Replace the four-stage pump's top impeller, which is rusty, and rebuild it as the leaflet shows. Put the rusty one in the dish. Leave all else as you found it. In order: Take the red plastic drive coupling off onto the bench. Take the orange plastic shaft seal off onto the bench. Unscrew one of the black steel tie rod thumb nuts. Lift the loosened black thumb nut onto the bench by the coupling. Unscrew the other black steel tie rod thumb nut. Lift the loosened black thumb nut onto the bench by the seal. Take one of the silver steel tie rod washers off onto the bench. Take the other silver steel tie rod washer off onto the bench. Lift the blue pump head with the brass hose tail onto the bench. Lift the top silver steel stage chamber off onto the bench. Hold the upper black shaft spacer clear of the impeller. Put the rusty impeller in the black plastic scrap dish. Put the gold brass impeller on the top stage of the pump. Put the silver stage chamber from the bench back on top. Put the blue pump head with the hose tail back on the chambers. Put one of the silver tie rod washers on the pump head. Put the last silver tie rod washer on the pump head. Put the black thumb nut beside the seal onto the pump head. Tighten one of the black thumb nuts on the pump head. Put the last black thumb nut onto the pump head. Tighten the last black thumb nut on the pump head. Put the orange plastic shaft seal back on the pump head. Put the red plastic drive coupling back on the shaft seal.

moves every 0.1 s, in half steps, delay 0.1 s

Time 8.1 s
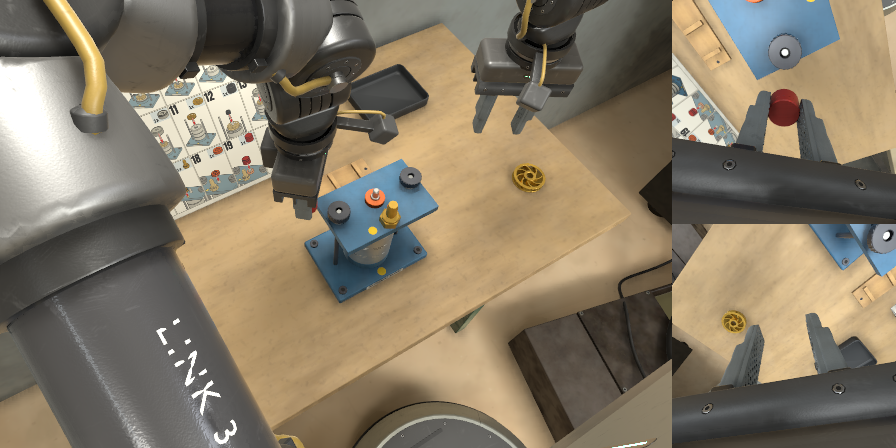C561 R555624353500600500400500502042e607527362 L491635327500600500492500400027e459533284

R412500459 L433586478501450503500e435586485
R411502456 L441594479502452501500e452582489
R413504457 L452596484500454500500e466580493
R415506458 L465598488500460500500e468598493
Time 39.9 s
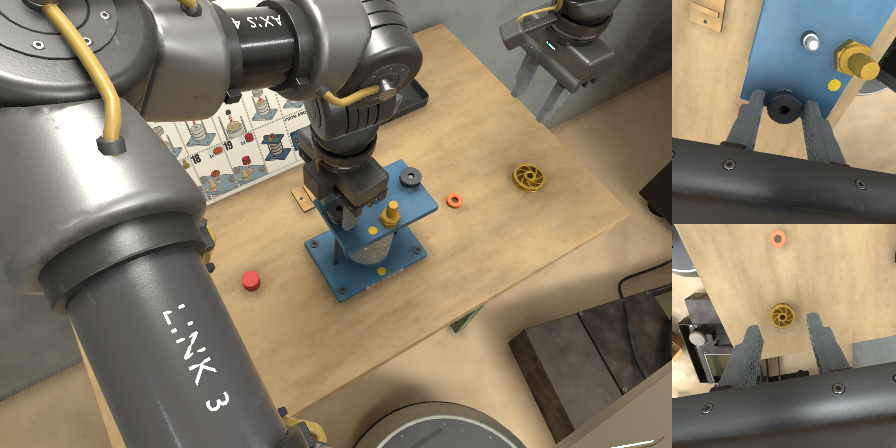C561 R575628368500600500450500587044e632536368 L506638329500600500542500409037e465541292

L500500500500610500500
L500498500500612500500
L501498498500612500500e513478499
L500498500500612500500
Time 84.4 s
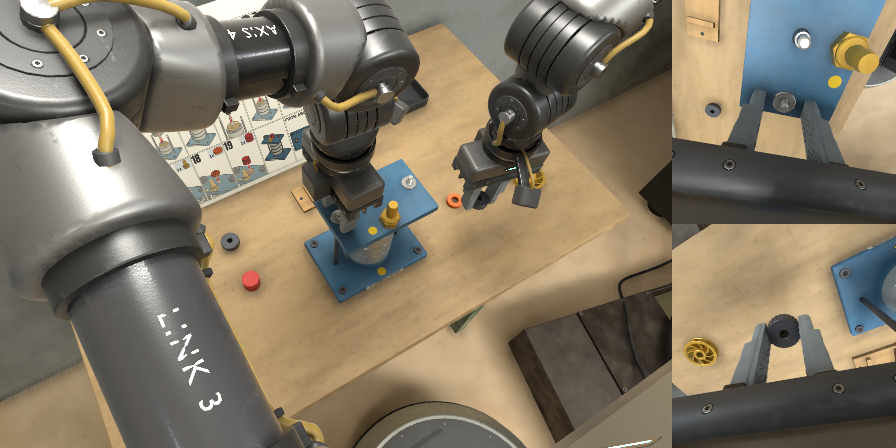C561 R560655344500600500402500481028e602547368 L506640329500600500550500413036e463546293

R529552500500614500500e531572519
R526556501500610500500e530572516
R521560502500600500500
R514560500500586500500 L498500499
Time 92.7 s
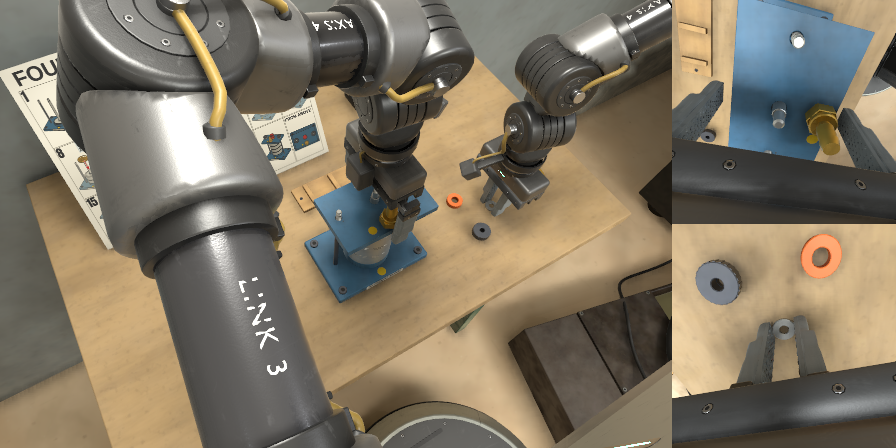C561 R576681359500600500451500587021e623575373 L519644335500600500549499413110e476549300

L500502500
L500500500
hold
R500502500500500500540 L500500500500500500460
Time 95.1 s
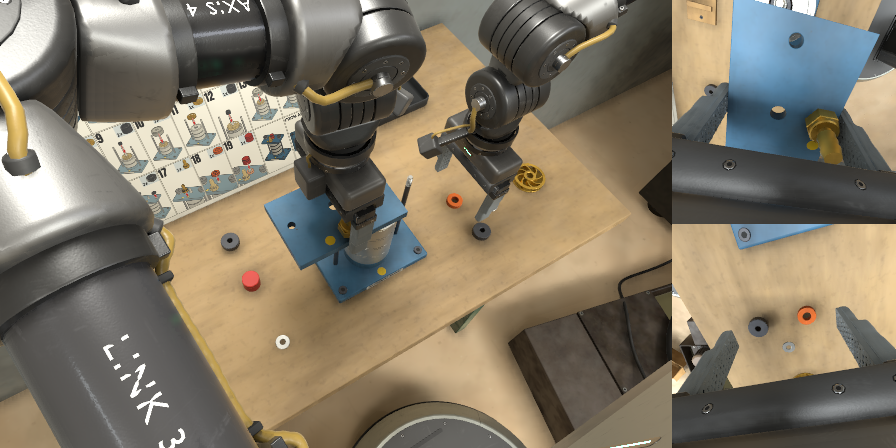C561 R551654349500600500451500587095e601557370 L500629318500600500549500413094e455537283

R421436467 L425532429e425522439
R419438466 L427538430e431528438
R417440465 L427544430e435534436
R414444466 L427550433e439538434
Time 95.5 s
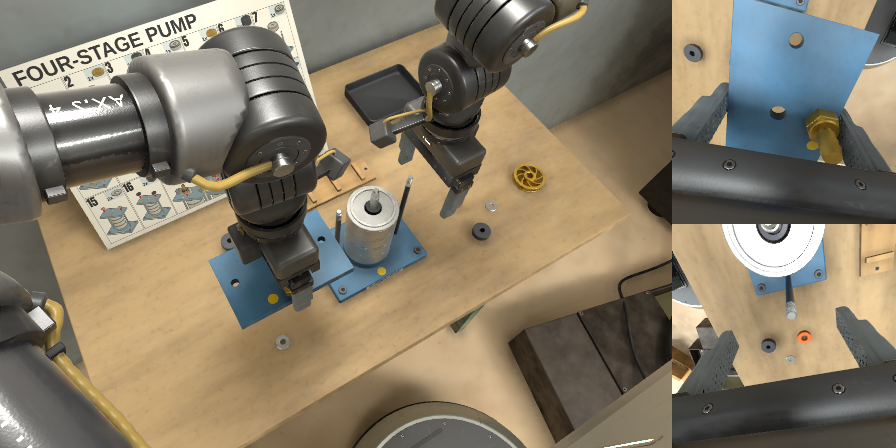C561 R536642343500600500451500587095e589550365 L486636305500600500549500413094e443541274

R413456464e427462447 L432554436e446542434
R427484469e434468448 L435562439e450548434
R461530483e458504473 L442568443e455552438
R491562496 L447576449e462560442
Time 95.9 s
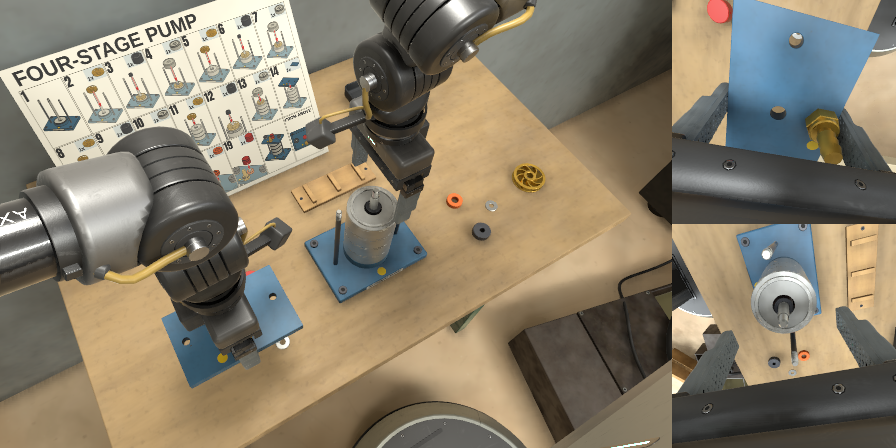C561 R519635336500600500451500587095e574542354 L471650291500600500549500413094e431551259

R503568502 L456584458e473562455
R504556505 L468586469
R502540501 L478580480
R501526498 L487572487
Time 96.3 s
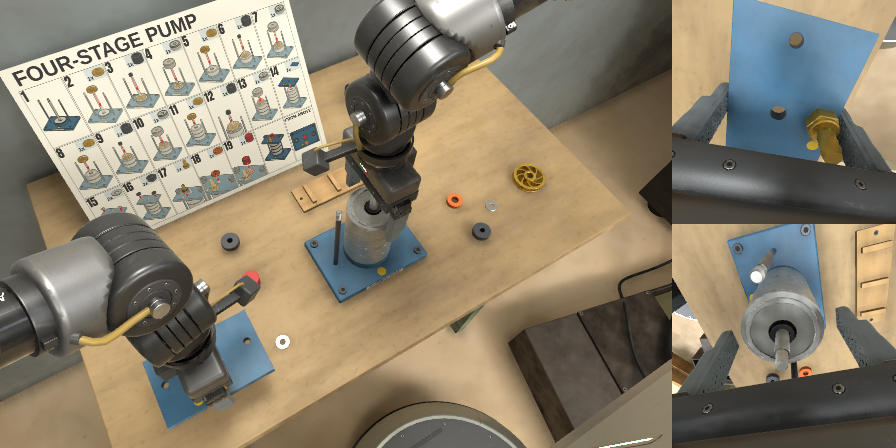C561 R518649336500600500451500587095e570550354 L462668283500600500549500413094e424565250

R501510498 L496554495
L503536499
L503522502
L503512499
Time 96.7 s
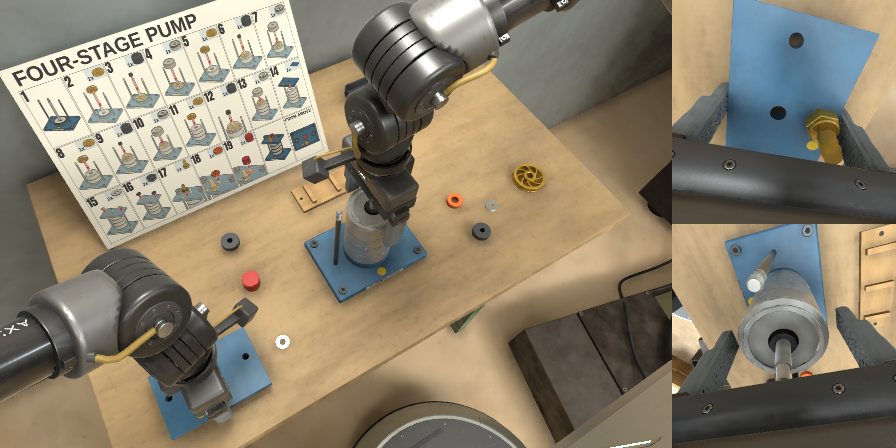C561 R518651336500600500451500587095e570553354 L461681282500600500549500413094e424576249

L500504500
hold
hold
hold
hold
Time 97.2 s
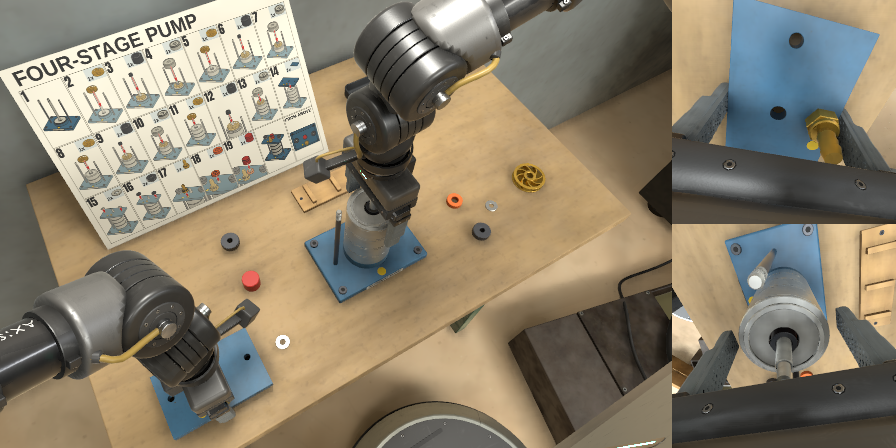C561 R519651336500600500451500587095e570553354 L461681282500600500549500413094e424576249

hold
hold
R500500500
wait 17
L500500500
hold
hold
hold
hold
R500500500500500500469 L500500500500500500516
hold
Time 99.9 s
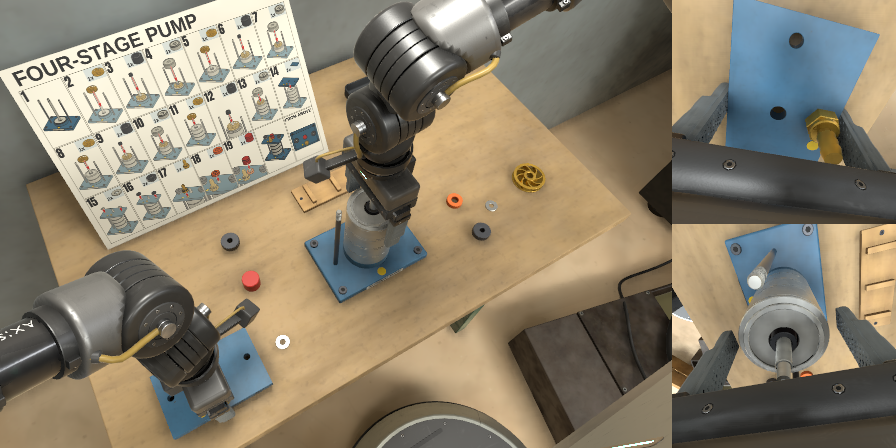C561 R519651336500600500451500587095e570553354 L461681283500600500549500413094e424576249

hold
hold
hold
hold
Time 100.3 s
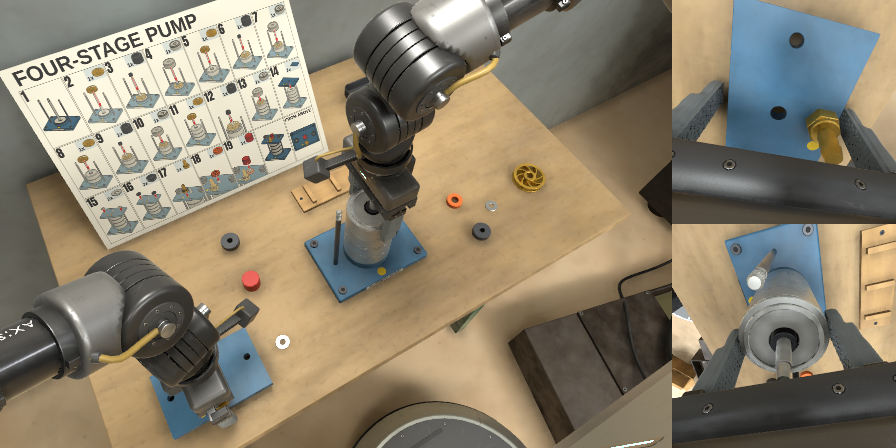C561 R519651336500600500451500587076e570553354 L461681283500600500549500413110e424576249

R500494500 L501492498
R500480500 L501474498
R500464500502500501500 L501446498
R501450498 L503416499
R503440499 L512404508
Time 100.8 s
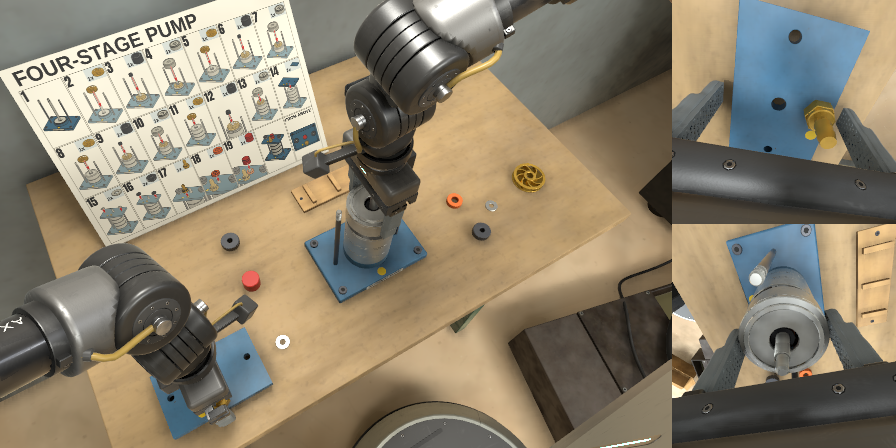C561 R518647336500600500451500587076e570551354 L461675282500600500549500413110e424572248

R503438499 L534416528e515438535
R501442498 L552434548e529446564
R502444501 L560446561e542456580
R509446516 L567452565
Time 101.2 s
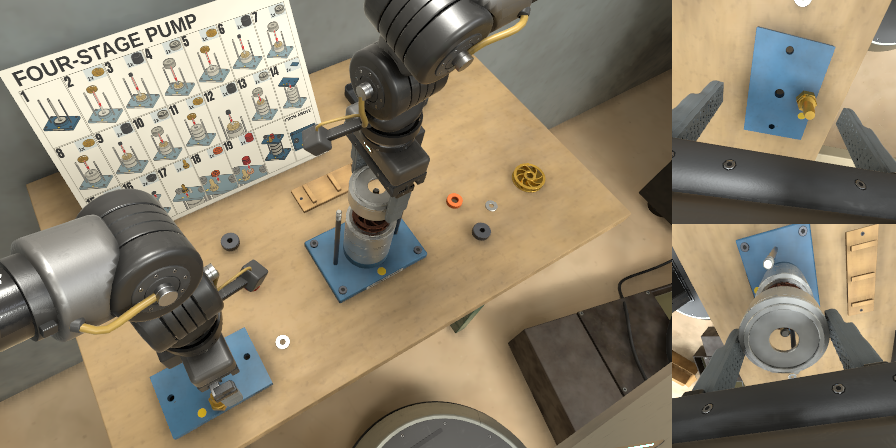C561 R519635336500600501451499587076e573542353 L467658288500600500549500413110e426559254

R523452540 L568456564
R538466565 L569458562
R550486583e560486529 L570458565
R554504591e559498531 L570462568
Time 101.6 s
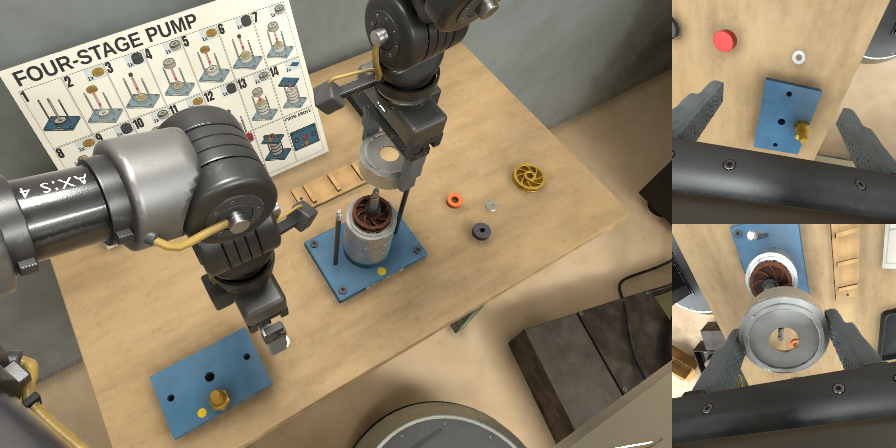C561 R523626343500600500451499587076e580536356 L481648301500600500549500413110e437552270

R553520589e553512532 L568464566
R549532584e547522530 L568464566
R545544579e540530527 L568466564
R542556573e532538524 L568468564
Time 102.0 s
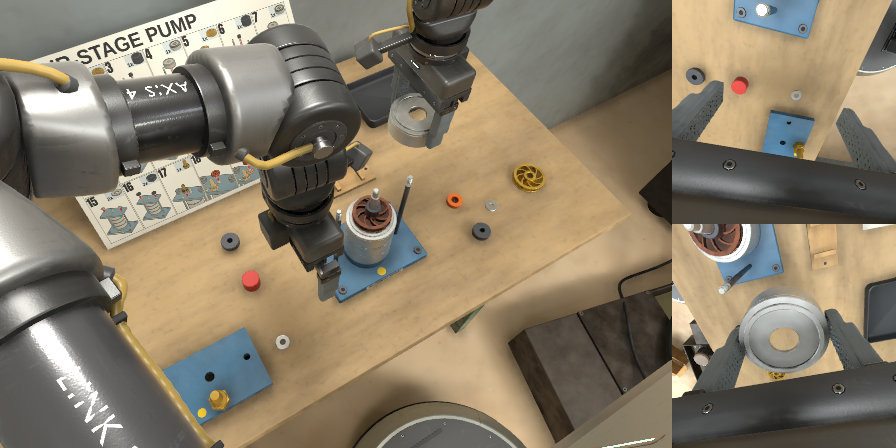C561 R534630363500600500451500587076e592538362 L496640316500600500549500413110e451546284

R538568565e524544521 L570470565
R532578556e516550519 L570476565
R524586546e509558516 L568488564
R519592535e501566513 L554508552
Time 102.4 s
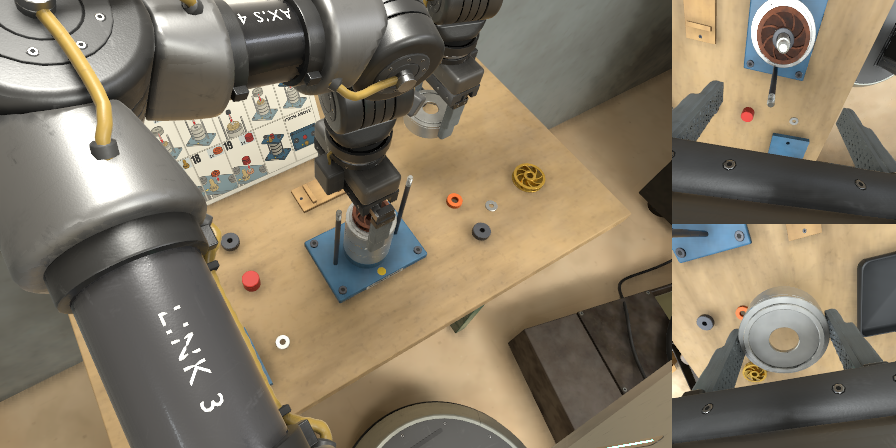C561 R542644377500600500451500587076e597548367 L511634329500600500549500413110e467543294

R515596525e494570508 L528538526
R509592516e491564503 L505556506
R503586507e489558502 L497556498
R499570502 L498542496
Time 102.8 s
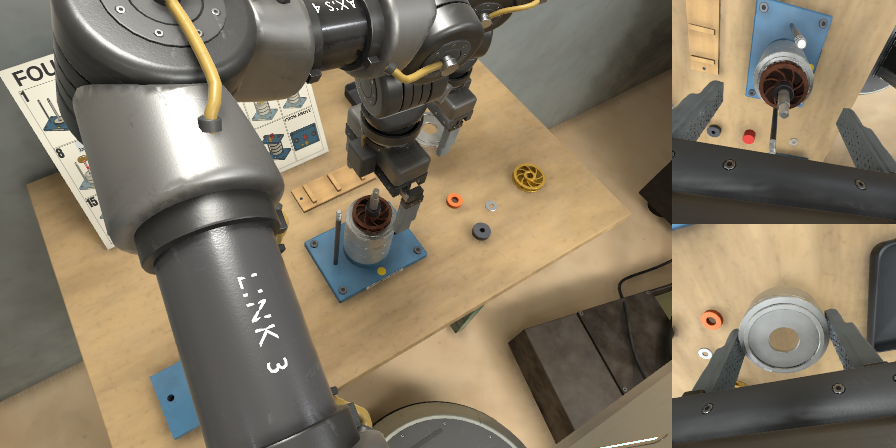C561 R546665383500600500451500587076e596562369 L519640337500600499549500413110e476548300

R501552498 L499530497
R501536498 L501520498
R499524497
R498512499
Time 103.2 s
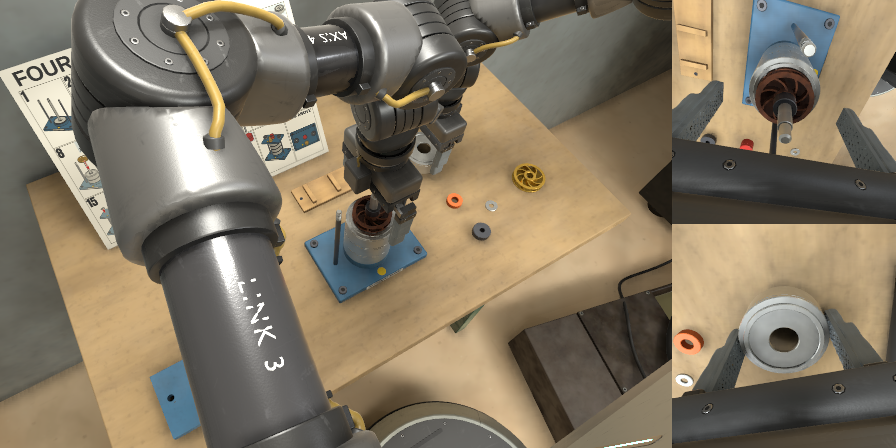C561 R547678384500600500451500587076e594572368 L519648336500600500549500413110e475554301

R498504499
hold
hold
R501502498500500500519 L500500500500500500460
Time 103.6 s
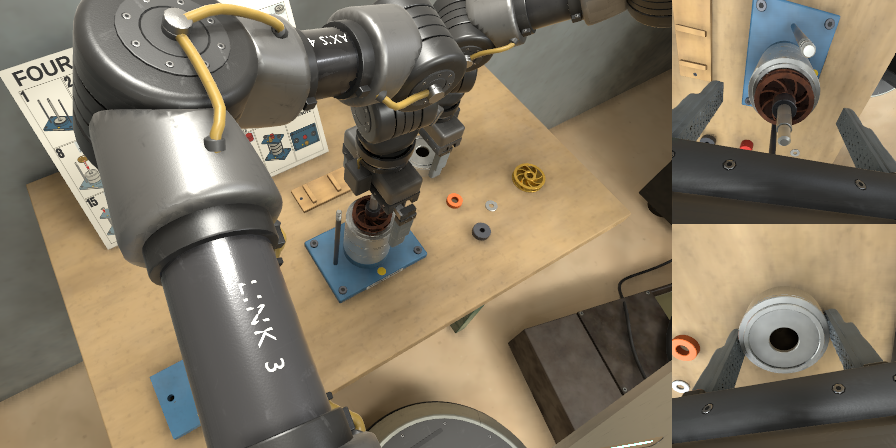C561 R546679384500600500451500587076e594573368 L519647336500600500549500413110e475553301

L500500500500500500460
L500500500500500500460
L500500500500500500460
L501500498500500500460
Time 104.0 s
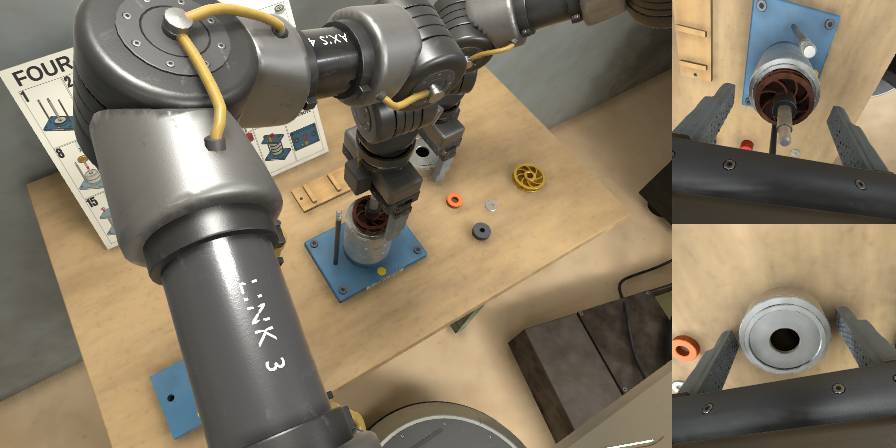C561 R546680383500600500451500587095e594573368 L519648336500600500549500413083e475554301

L501498498500500500460
L500498500500500500460
L500500500500500500470
hold
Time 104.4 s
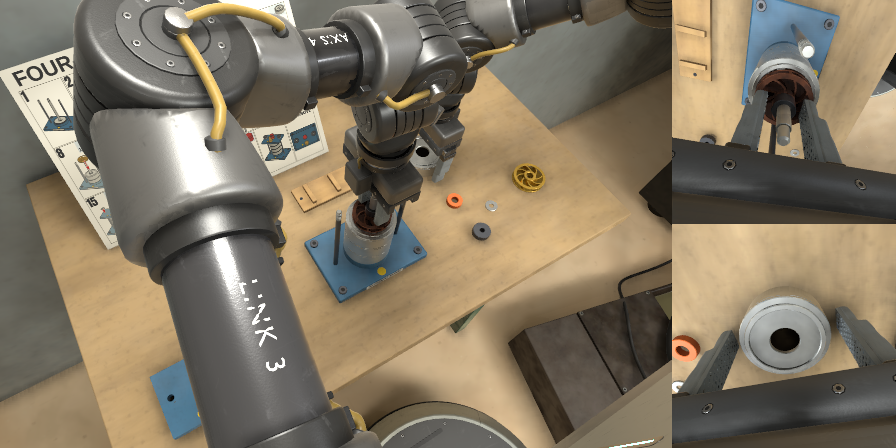C561 R546680383500600500451500587095e594573368 L519647336500600500549500413025e475553301

hold
R500498500 L500498500
R500490500 L500486500
R500478500 L500470500
R500462500 L498454499
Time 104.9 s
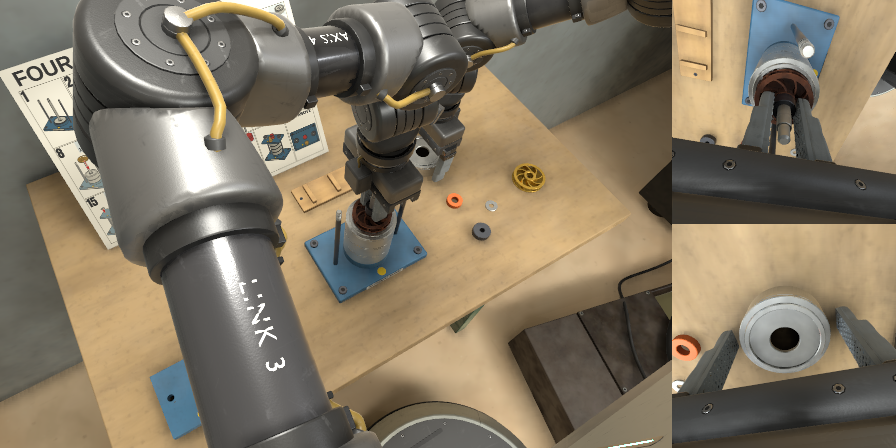C561 R546679384500600500451500587095e594572368 L519646336500600500549500413021e475553301

R499444497 L498444499e500456490
R497422493498500503500 L500440500e502452489
R492406487497500505500 L497440498e503446485
R485400475495500507500 L476450486e486442474
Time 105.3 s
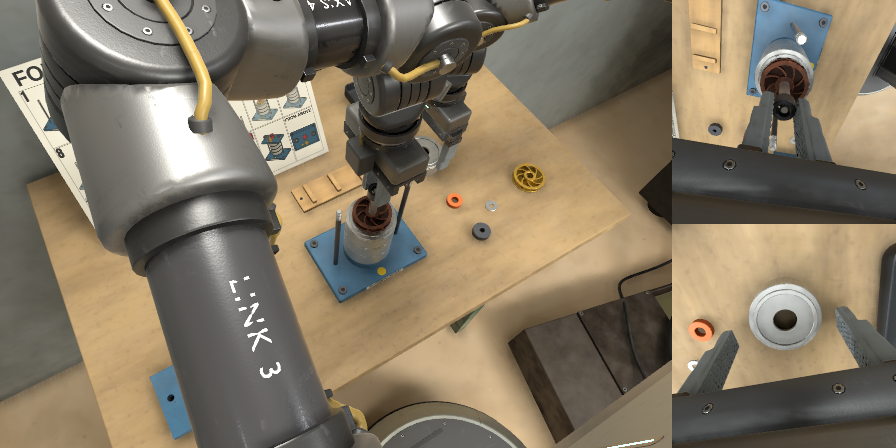C561 R546667383499600500451500587095e597564369 L519635336500600500549500413021e475544299

R478404461494500508500 L450462470e460454463
R472410449494500508500 L429476459e436476456
R463418441494500508500 L419488452e427488450
R457426432493500510500 L415496451e425494446
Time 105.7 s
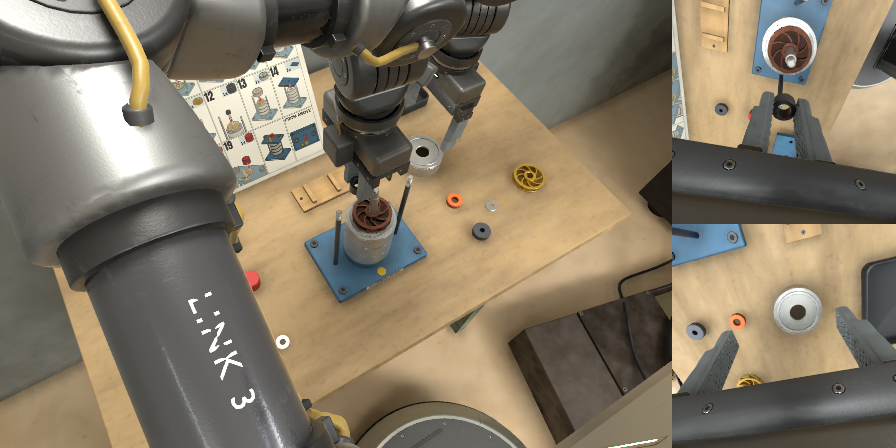C561 R542647376493600497451499587095e602551369 L510627331500600500549500413021e468535292

R456436426493500510500 L415500451e429496444
R455446421493498510500 L417502451e433498442
R452454414493498510500 L419504452e437500440
R449466409493500510500 L424506455e446500441
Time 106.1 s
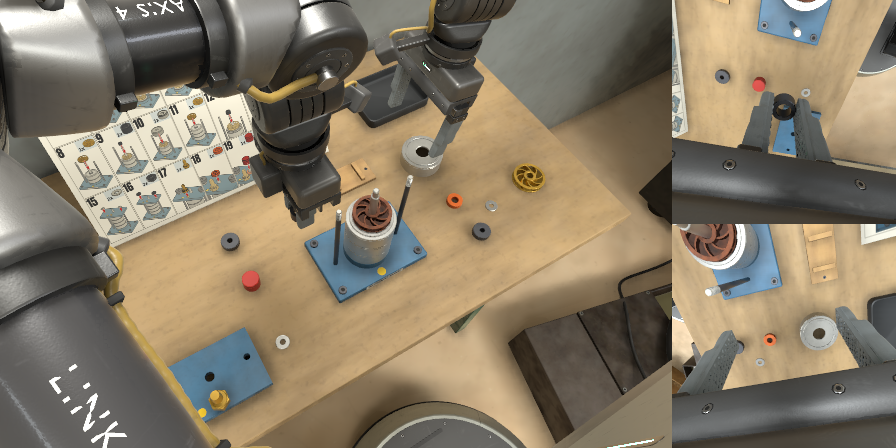C561 R533633360486599493451499587095e601543367 L491627321500600500549500413021e452534279

R447480411493500510500 L431504460e452504446
R453508417494500508500 L442504468e461506454
R461538430495500507500 L455504474e470504462
R476564457 L466504482
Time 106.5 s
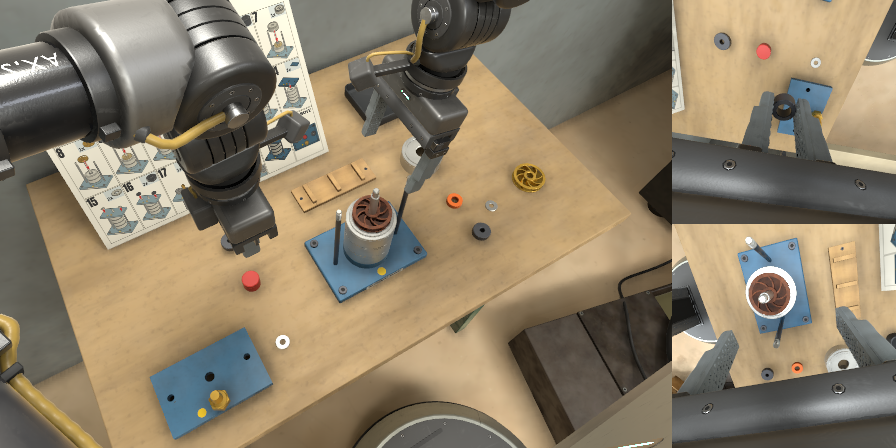C561 R522629341479597489451499587095e593543364 L476628312500600500549500413021e441535268

R491576484e479550502 L476502489
R500572500e489546505 L489500495
R503558502499500502500e497538505
R502544501e498530503
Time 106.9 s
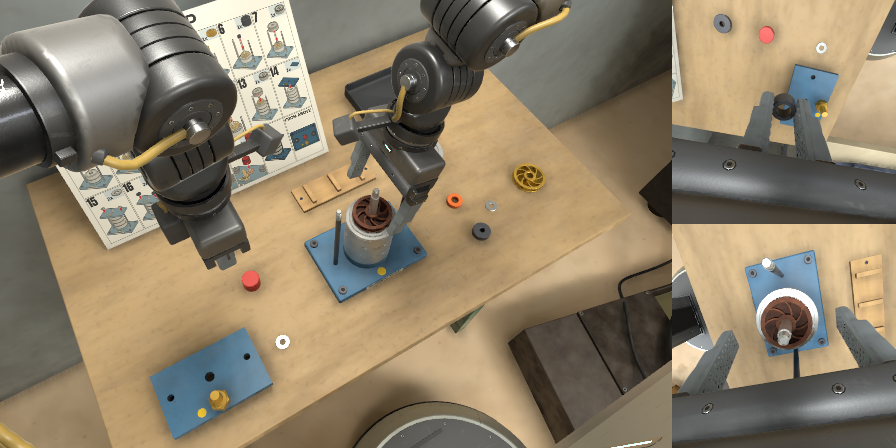C561 R518643336478597488451500587095e587553364 L471628309500600500549500413021e438536263

R502530501e498524503 L501500498
R498516499
hold
R501502498
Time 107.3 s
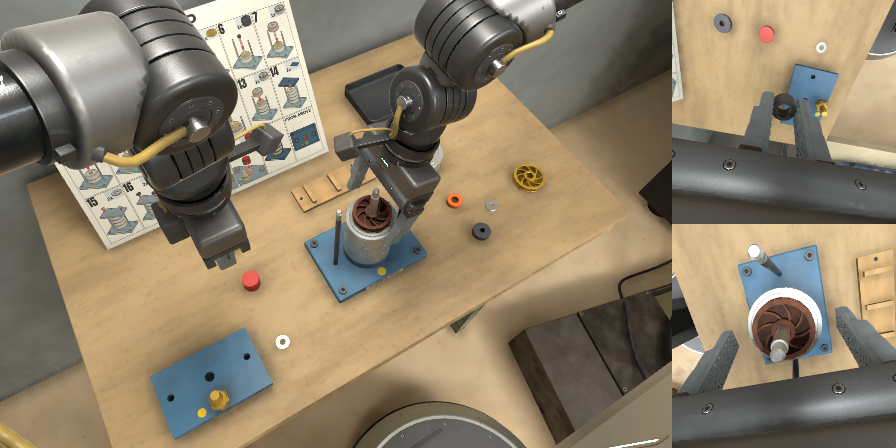C561 R518650336477597487451500587095e587558365 L471628309500600500549500413021e437535264

hold
hold
hold
R500500500500500500460
R500500500500500500460
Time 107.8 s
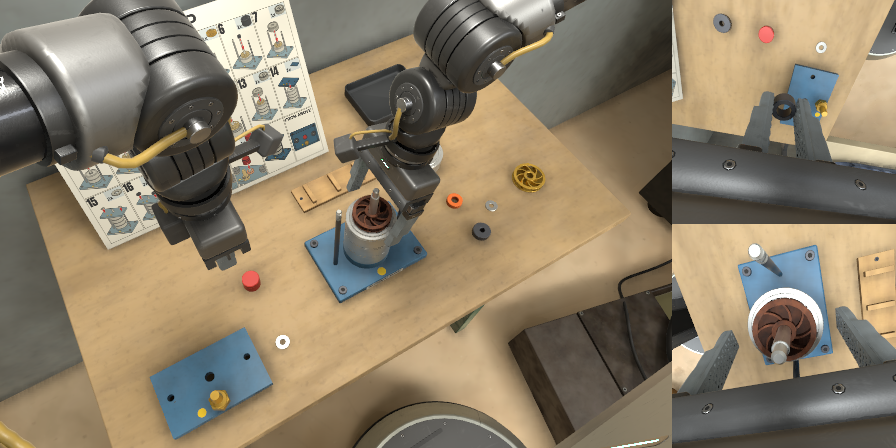C561 R518651336477597487451500587095e587558365 L471628309500600500549500413021e437535264

R500500500500500500460
R500498500500500500461
hold
hold
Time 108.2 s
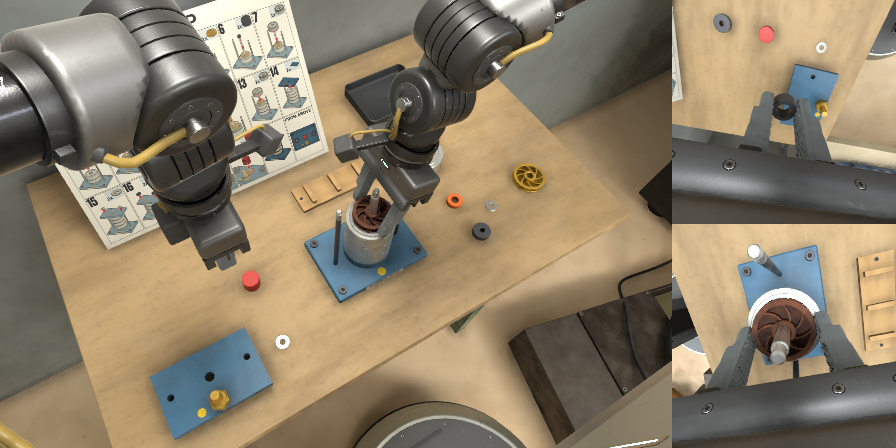C561 R518651336477597487451500587058e587558365 L471628309500600500549500413021e437535264

hold
hold
R500490500
R500472500
R501452498
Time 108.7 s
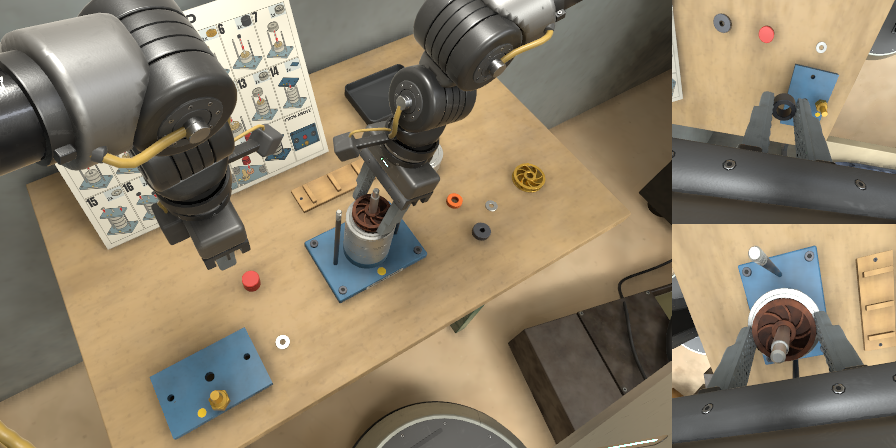C561 R518649336477597487451500587057e587558365 L471628309500600500549500413021e437535264

R501438498
R502430501
R502426501
R501436516500504500500e515454493
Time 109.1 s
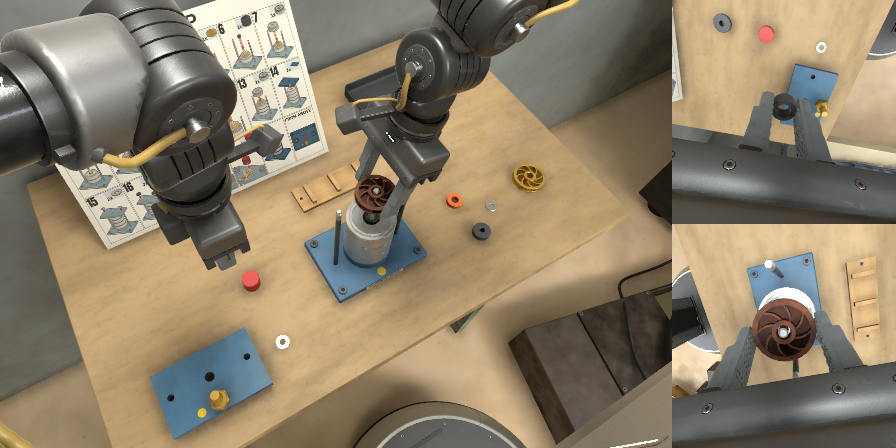C561 R518634336477596488451500587057e590547364 L471628309500600500549500413021e437535264

R507458546500514500500e524468500
R512482578500524500500e535490509
R514510599500532500500e535512517
R515530605500536500500e529528518
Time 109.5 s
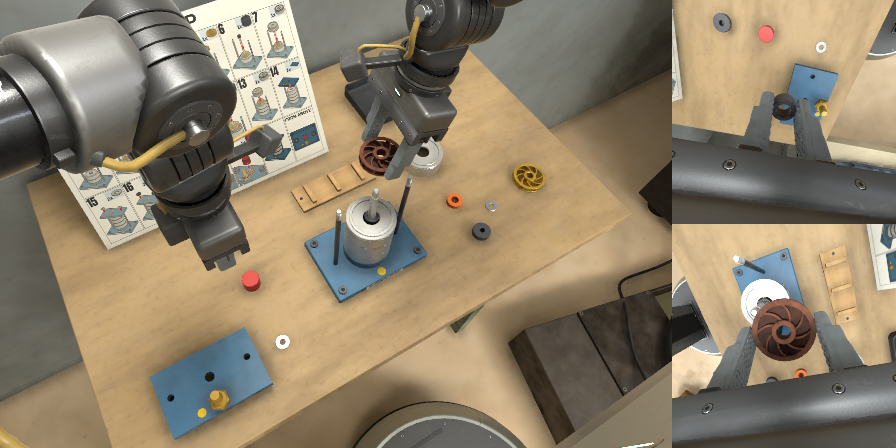C561 R520628348476597491462500593057e594543365 L471628309500600500549500413021e438536263

R514538604500542500500e523532516
R514544604500546500500e520534514
R513546601502548501500
R516548601502550501500
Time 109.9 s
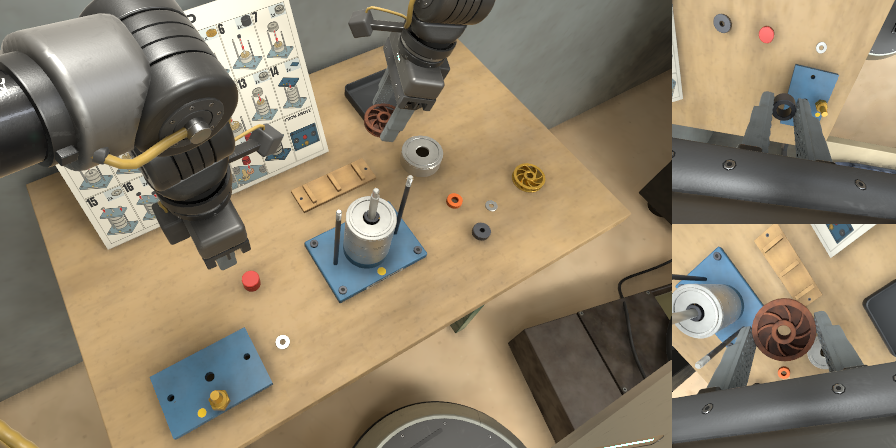C561 R524638373474597499497500600057e600552369 L471628309500600500549500413021e438536263

R515550602502550501500
R514552599500550500500
R514554597500548500500
R512556596503546499500
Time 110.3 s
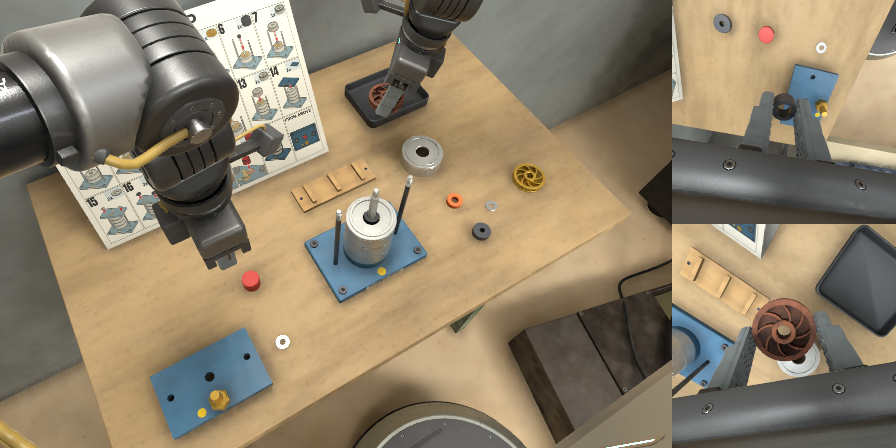C561 R527648392475597507529501596057e600559370 L471628309500600500549500413021e438536263

R513556594503544499500
R514556589502538501500
R510554577502530501500
R507548561503524499500
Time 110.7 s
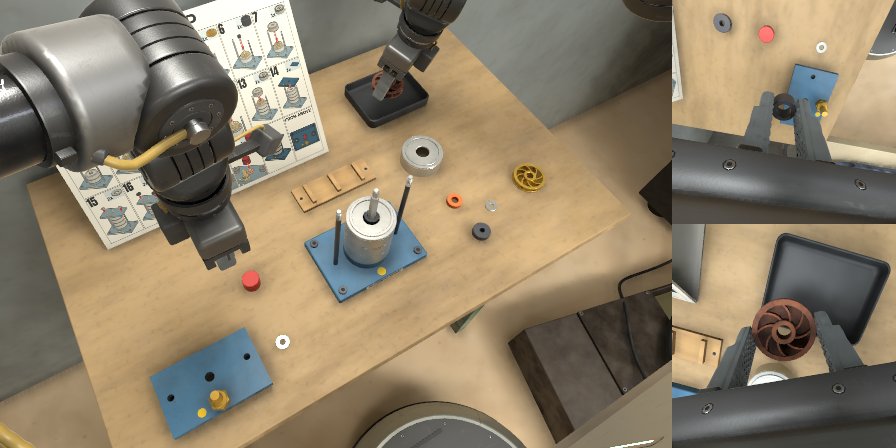C561 R530660411478597514556501583057e594571368 L471628309500600500549500413021e438536263

R504542544503516499500
R501532527502508501500
R499522512502504501500
R499510502
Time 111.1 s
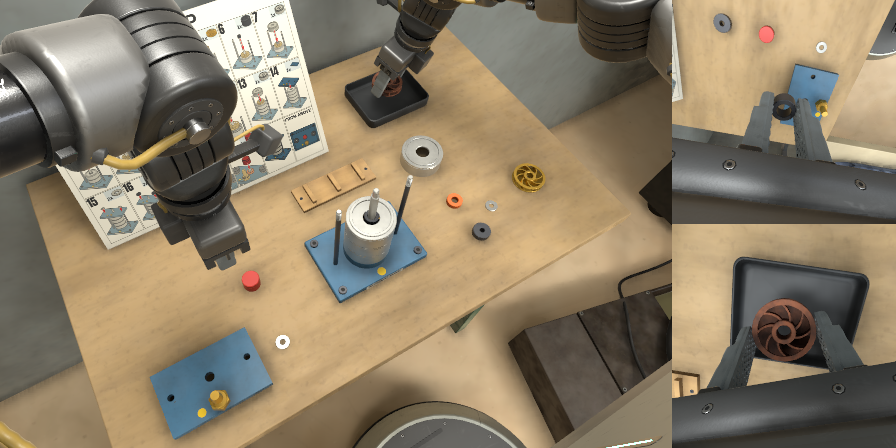C561 R531669420480597516564500576057e584581363 L471628309500600500549500413021e438536263

hold
hold
hold
R500500500
R500502500
